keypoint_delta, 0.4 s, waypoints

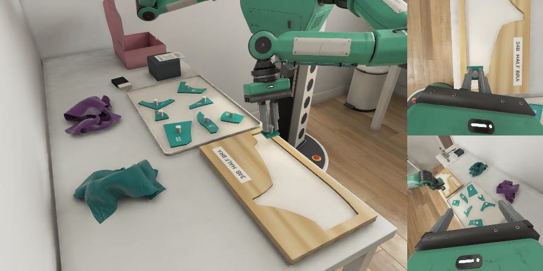R -133 119 1084, -4 64 -77, -99 7 10, 110. L 162 427 665, 11 92 -37, -97 1 -26, 15. Base. Camera 501, -2 56 83, 100 3 0

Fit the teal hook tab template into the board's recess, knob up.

R500500500 L501504499504500502495500500 B500500500
